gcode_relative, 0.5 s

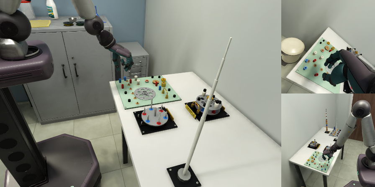R 447 -69 113, -1 0 -100, 98 -19 -1, 20, tips 15 29 125, 24 64 125, 6 64 125, -10 40 66, -21 39 60. Base. Camera 151 -760 486, 42 71 -57, 87 -48 4

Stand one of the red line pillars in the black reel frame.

G91 G1 X0.3 Y-0.4 Z-0.2 A-0.2 B-0.2 C-0.2 S20.6
